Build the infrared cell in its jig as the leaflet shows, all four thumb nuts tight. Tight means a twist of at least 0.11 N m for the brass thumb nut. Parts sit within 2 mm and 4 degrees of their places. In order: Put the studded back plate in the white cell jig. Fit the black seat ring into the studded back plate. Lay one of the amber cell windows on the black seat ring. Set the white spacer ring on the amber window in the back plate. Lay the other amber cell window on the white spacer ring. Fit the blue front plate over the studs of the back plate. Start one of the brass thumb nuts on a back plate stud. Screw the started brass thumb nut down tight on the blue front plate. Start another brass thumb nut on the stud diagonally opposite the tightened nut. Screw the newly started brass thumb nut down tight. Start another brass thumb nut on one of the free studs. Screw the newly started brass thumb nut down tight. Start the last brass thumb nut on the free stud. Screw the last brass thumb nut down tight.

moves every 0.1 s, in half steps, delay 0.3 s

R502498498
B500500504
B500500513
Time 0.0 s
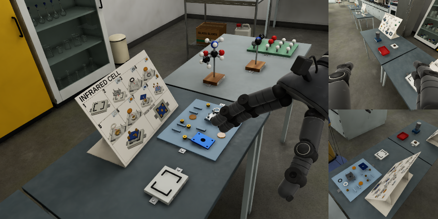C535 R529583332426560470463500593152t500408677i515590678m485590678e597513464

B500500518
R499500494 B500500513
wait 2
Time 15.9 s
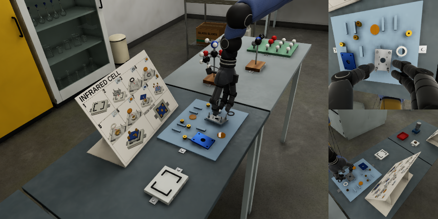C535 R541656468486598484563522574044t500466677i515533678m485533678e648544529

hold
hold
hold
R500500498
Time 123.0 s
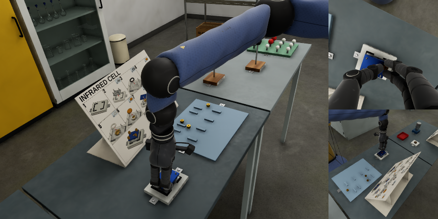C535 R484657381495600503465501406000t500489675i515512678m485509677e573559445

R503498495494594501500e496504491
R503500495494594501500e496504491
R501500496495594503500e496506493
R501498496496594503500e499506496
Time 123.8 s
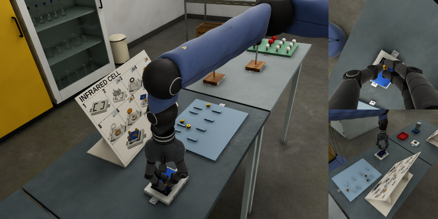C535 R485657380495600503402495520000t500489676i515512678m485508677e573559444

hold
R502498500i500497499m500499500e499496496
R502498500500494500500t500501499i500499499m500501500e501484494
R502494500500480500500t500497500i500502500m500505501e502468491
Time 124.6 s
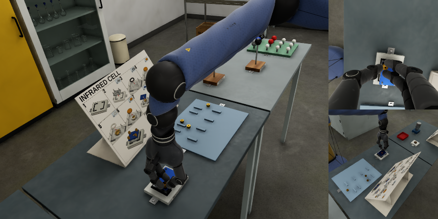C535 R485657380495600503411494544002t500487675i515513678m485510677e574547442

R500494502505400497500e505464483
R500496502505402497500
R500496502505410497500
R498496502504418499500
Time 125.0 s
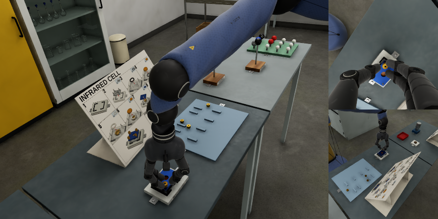C535 R485656380495600503402496481011t500482676i515516678m485517678e575539439

R498498500504414499500
R498498502505404497500
R498498498505396497500
R498496498505394497500e504466469
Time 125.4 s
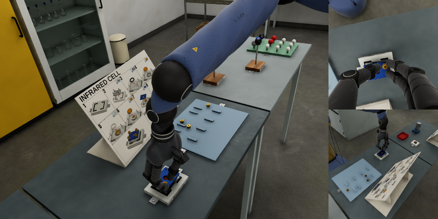C535 R485656381495600503429499429012t500482676i515516678m485517678e576534437

R498496498505394497500
R497496496506392499500e505462458
R497498496506390499500
R499496496505386497500
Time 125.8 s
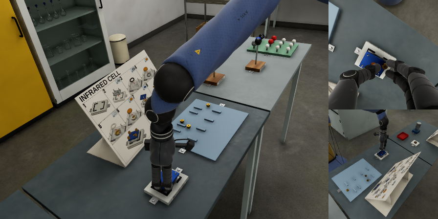C535 R484656381495600503507503400012t500482676i515516678m485517678e577524430

R499496496505388497500e506466450
R499498494506398499500
R501496496506410499500
R501498496504416497500e500502490
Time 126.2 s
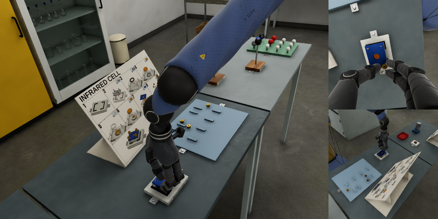C535 R483656381495600503572505431012t500482676i515516678m485517678e579518423

R501496496504418497500e496514509
R502498498504418499500e497508505
R504498497504416499500e498504498
R503498495504416499500e496508503
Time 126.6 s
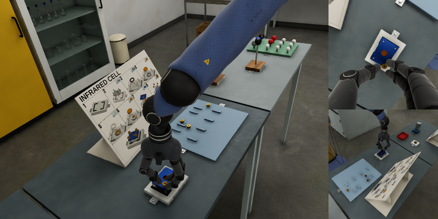C535 R483656380495600503600505495012t500482676i515516678m485517678e580512415

R503496495504418497500e496508499
R504496497505418497500e496510499
R504498497506416499500e496510503
R505498497504416499500e498506500
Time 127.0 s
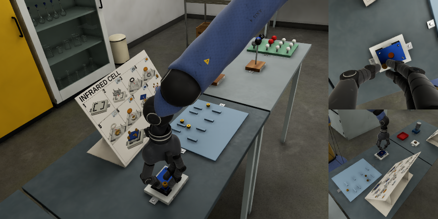C535 R483656379495600503584503554012t500482676i515516678m485517678e580512415

R506498499504418497500e497504496
R506500499505418497500e496508499
R504502499506416499500e495512505
R504504501504418499500e492522518
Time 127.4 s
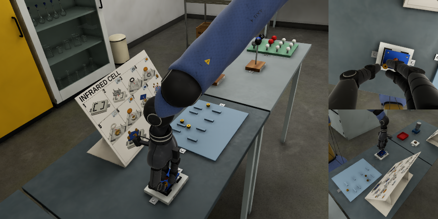C535 R484656379495600503536499593012t500482676i515516678m485517678e580512415

R504506501504424497500e490532529
R504506501504440497500e491530526
R504502501502460500500e493520516
R504498497502480500500
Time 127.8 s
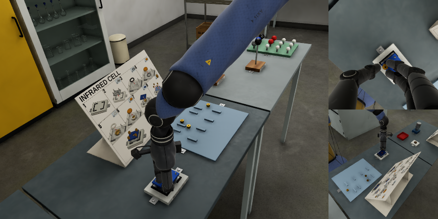C535 R484657379495600503475496597012t500482676i515516678m485517678e580513417

hold
R502498498500500500500
hold
hold
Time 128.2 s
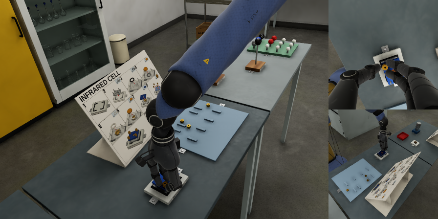C535 R485658379495600503445495584012t500482676i515516678m485517678e579516421

Rt500504500i500496500m500496500e494518509
R500498500
R500498500500504500500t500504500i500495500m500496500
R500496500500512500500t500504500i500501500m500501500
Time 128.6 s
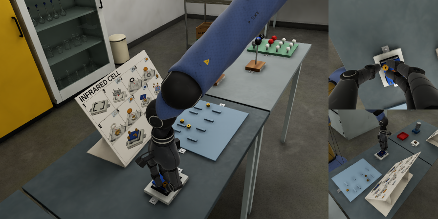C535 R485658379495600503445495583012t500482676i515516678m485517678e579516420

R502496498498532502500t500504500m500501500
R500498498496556503500t500501500i500498500m500499500
R498498500496582501500t500503498i500495499m500495499
R498500500494600501500
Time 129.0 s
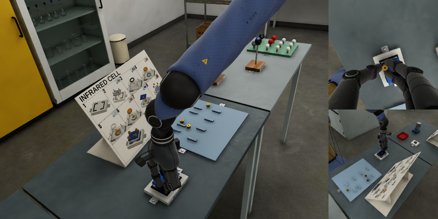C535 R484658379495600503449495586005t500486677i515513678m485514678e578518422

R496498501495608503500t500505498i500495499m500496499
R498498502495608503500
R498498500495608503500i500498499
R498498502495608503500m500496499
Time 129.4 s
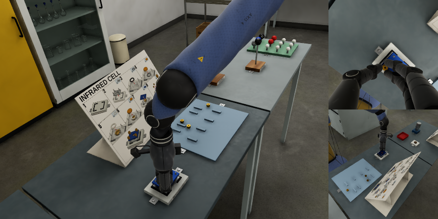C535 R484658379495600502503498600002t500487676i515512678m485512678e577525428

R498498502496606503500
R500498502496606503500
R501500504495604503500
R501498504495604503500
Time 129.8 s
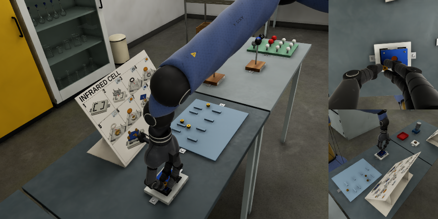C535 R483658380495600502575503566001t500488676i515510677m485512678e575535435

R503498504494604501500
R503500504494602501500
R505498503495602503500
R505498503496600503500e497532505
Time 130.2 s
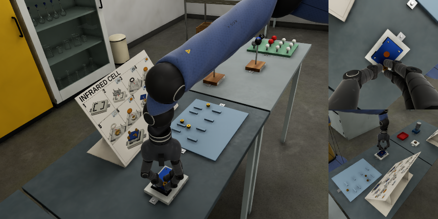C535 R483658380494600503600506494000t500488676i515510677m485512678e574545439

R504500501496598503500
R504498501495598503500
R506498501495598503500
R506500499494598501500i500499501m500494498e498526502
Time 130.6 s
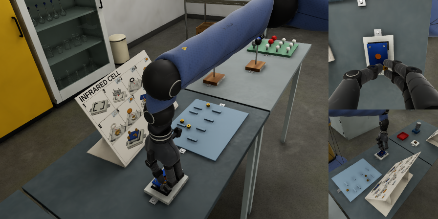C535 R483658381495600503567505426000t500488676i515510677m485512678e574553443

R504498499494596501500m500495498
R505500497496594503500i500499500m500494497e497512495
R505500497496594503500t500504499i500497499m500496499e499500496
R504498497495594503500m500496499e500498498
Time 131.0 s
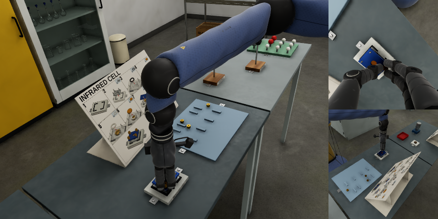C535 R484658382495600502500503400000t500489676i515510677m485512678e573558445

R504500497495594503500e500502498
R504500497495594503500e497504495
R501500496494596501500e496504491
R501500496494596501500e496506491
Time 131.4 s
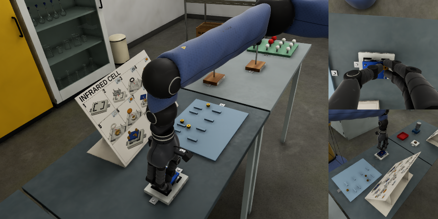C535 R485658381495600503429498430000t500489676i515509677m485512678e574559445

R501500496496594503500e499504494
R501500496496594503500e499502494
R500500498496586503500e498490490
R500500498496572503500e499468488
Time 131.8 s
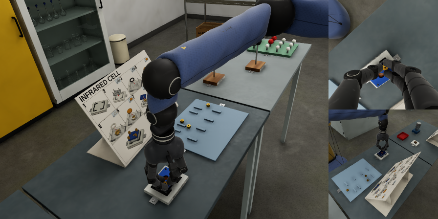C535 R485658380495600502401496485000t500489676i515509677m485512678e573559445

R500498500498544502500e500472490
R502498500498518500500
hold
hold
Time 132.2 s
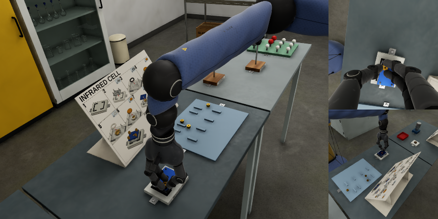C535 R485658379495600503411494546000t500488677i515509677m485512678e573555443

Rt500504498i500499499e498490492
R502498502502494500500t500500499i500502500m500499499e500480490
R502494502502480502500t500496500i500506501m500503500e502466491
R502492502502462500500t500494500i500507501m500505500
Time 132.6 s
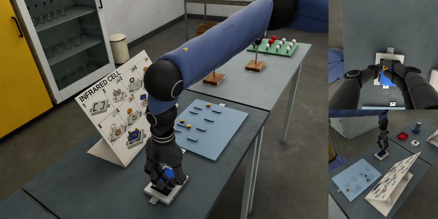C535 R485658379495600502416495554000t500488677i515509677m485512678e574553443

R503488504504434499500t500494501i500508501m500505500
R502490502505410497500m500503500e503468487
R502494502505400497500t500499500i500502500e505460485
R500494502505398497500
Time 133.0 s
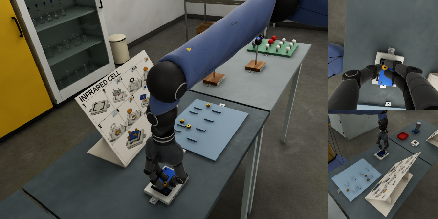C535 R485657380495600503409494541005t500485676i515513678m485514678e574547442

R501496504505402497500i500499500
R500498502504410497500
R500498500504416499500
R498498500506414499500
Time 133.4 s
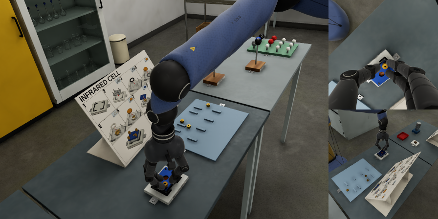C535 R485656381495600503404496471012t500482677i515517678m485517678e575539439

R498496500505404497500
R498494500505398497500
R498496498506394499500e504464469
R498498498506394499500
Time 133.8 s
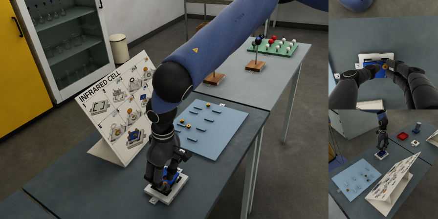C535 R485656381495600503442500418012t500482677i515517678m485517678e576533436

R498496498505392497500e505464458
R497498496505390497500
R497496495505386497500
R499496496505386497500e506466450
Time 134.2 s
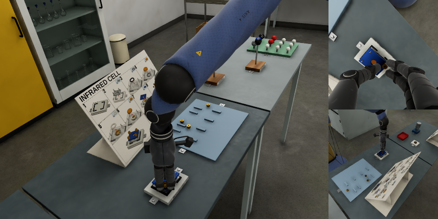C535 R484656381495600503517504402012t500482677i515516678m485517678e577525430

R501496496506398499500
R501496496504410499500
R501498496504416499500e499500488
R502498498504418499500e495512503
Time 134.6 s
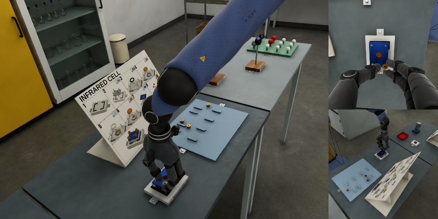C535 R483656381495600503590505456012t500482677i515516678m485517678e580514417

R501498496504418499500e496508501
R501496496504418499500e495506497
R503498495505416497500e495514503
R505498495505416497500e496510499
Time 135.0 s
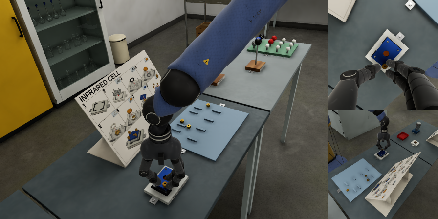C535 R483656380495600503599505510012t500482677i515516678m485517678e580513416

R505498497504418499500e498504498
R506496499504418499500e496506503
R504498499506416499500e496508501
R504500499505416497500e497506495
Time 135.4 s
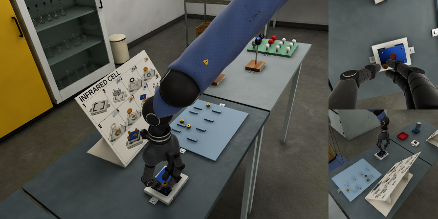C535 R483656379495600503574502567012t500482677i515516678m485517678e580513415

R506500499504418497500e496508499
R506500499504418497500e495512507
R504504499504418499500e492522518
R504506501504424499500e489530527
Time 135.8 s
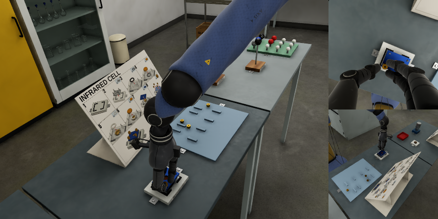C535 R484656379495600503521498598012t500482677i515516678m485517678e580512415

R504506501504440499500e491530524
R502502500504460499500e490526512
R504498497502480500500
hold
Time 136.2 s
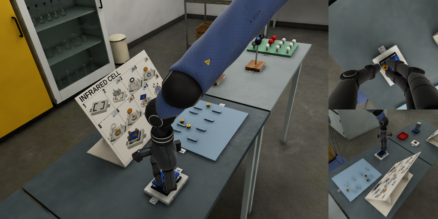C535 R484658379495600503462496592012t500482677i515516678m485517678e579515419

hold
hold
hold
Rt500505500i500495500m500495500e495514505
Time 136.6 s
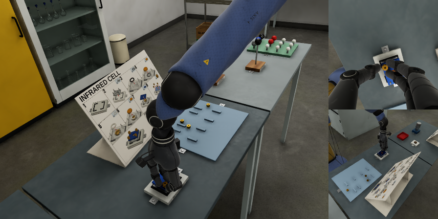C535 R485658379494600503445494583012t500482677i515516678m485517678e579517421

hold
R502496500500504500500t500505500i500494500m500495500
R502496500500510500500t500505500i500494500m500494500
R500496498498532500500t500500499i500494500m500494500
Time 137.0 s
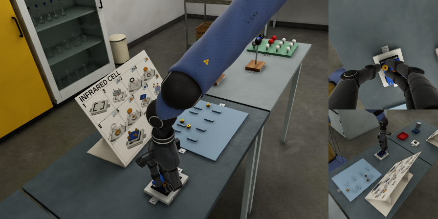C535 R485658379495600503445494584008t500484677i515515678m485515678e579517421

R500498498496558501500t500502499i500497499m500498499
R500498498495582503500t500505497i500496497m500497497
R498498498495600503500m500497497
R498498500495608503500t500506498i500497498m500495498
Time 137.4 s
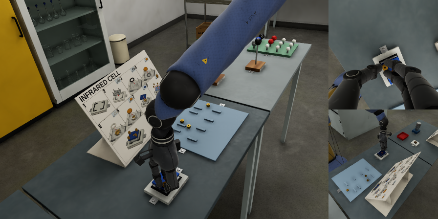C535 R484658379495600503461495592002t500486677i515511679m485511679e578519423

R498498500495608503500
R498496500495608503500
R498496502494608501500
R499498504494606501500
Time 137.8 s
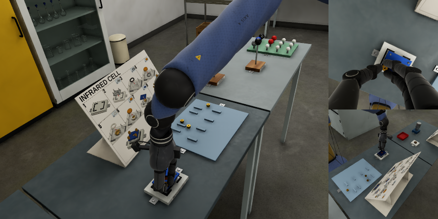C535 R483658379494600503543500590001t500487676i515509678m485512678e576530432

R501498504495604503500
R501498504496604503500
R501498504496604503500
R503498504495604503500
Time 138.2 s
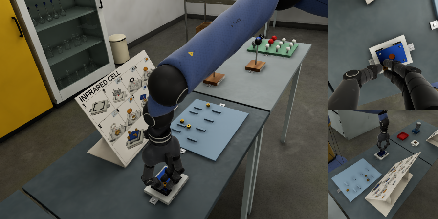C535 R483658380495600502591504541001t500487677i515509677m485511678e575538436

R505498503495604503500
R505498503494602501500
R505498503494600501500
R505498503495598503500e497530507
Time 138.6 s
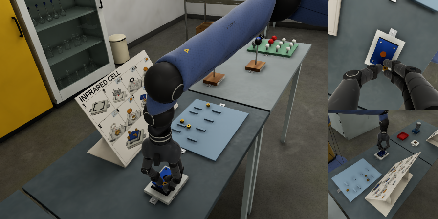C535 R483658381494600503594506465000t500488676i515509677m485512678e574547440

R504498501496598503500t500505498i500499500
R506498501496598503500
R506498499495598503500
R506498499495596503500e498518500
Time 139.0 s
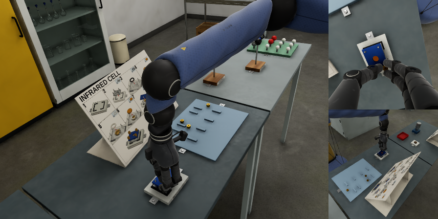C535 R483658381495600503545505411000t500488676i515509677m485512679e574554443

R506498499494594501500m500493497e500504498
R505496497495594503500e497502495
R504498497496594503500e500508498
R504498497495594503500e497504495
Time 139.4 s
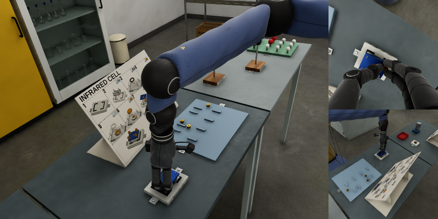C535 R484658381495600503466501406000t500489676i515510678m485512679e573559445

R504498497495594503500i500497499m500495498e500500498
R504498497495594503500e496502493
R503498495494596501500e499506496
R501498496495596503500e496508493
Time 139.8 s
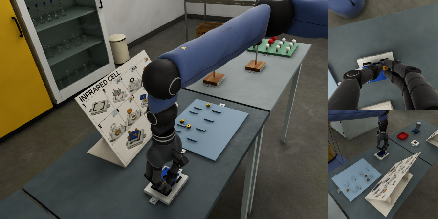C535 R485658381495600503417497444000t500489676i515509678m485512678e573559445

R502498498496594503500e499500494
R502498498496584503500e498484488
R500498498496572503500e499466486
R500498500496546503500e500470492
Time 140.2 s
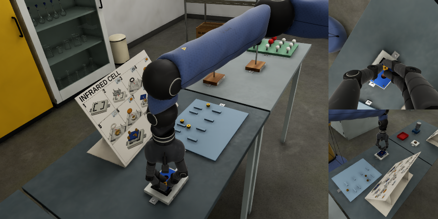C535 R485658380495600503402494520000t500488676i515509678m485512678e573559444

R502496500498518500500
R502498502
hold
hold
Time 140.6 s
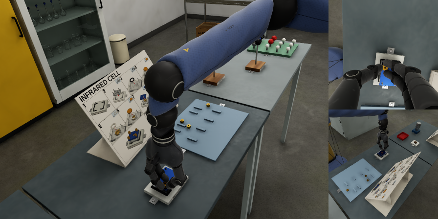C535 R485658379495600503415494553000t500488676i515508678m485512678e573554443

hold
R502496502500494500500t500503499i500500499m500497499e498484490
R502492502502480500500t500498500i500504500m500501499e502468489
R502490502502462500500t500495501i500507501m500504500e502466489
R503490504504434499500t500494500i500507501m500505500e502470489
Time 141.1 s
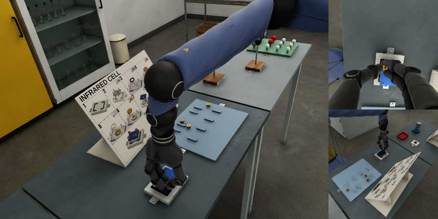C535 R485658379495600503416494553000t500488676i515508678m485512678e574553443

R503488504506410499500i500507501e504466489
R502492502505400497500i500503500e503468487
R500494502505398497500e505462485
R500498502505402497500
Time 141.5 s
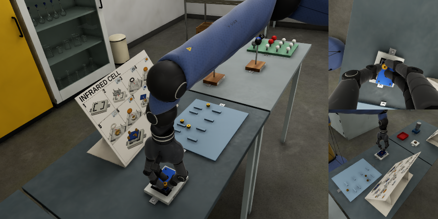C535 R485657380495600503404494527008t500484677i515514678m485514678e574546441

R502498502505412497500
R500496500504418497500
R498496500504414497500
R498496502506404499500
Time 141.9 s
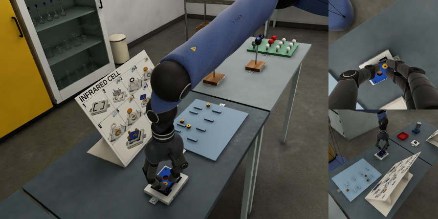C535 R485656381495600503411497454012t500482676i515517678m485517678e575537438

R498498500506396499500
R498498498505394497500
R497496496505394497500e504466462
R497496496505392497500
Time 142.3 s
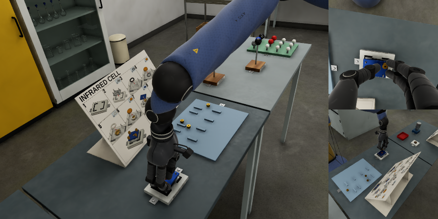C535 R485656381495600503458501409013t500482676i515517678m485517678e576531435

R499496496505390497500e505464456
R499498496505386497500
R497496496506386499500
R499498496506398499500e507472454
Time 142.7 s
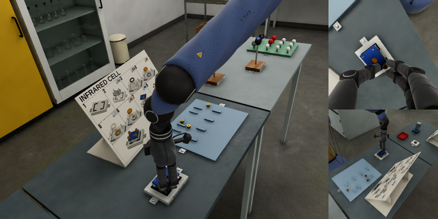C535 R483656381495600503537505407013t500482676i515517678m485517678e578522427

R501496496504410499500
R503496495504416497500e499498486
R502498498504418499500e495508497
R502498498504418499500e496508499
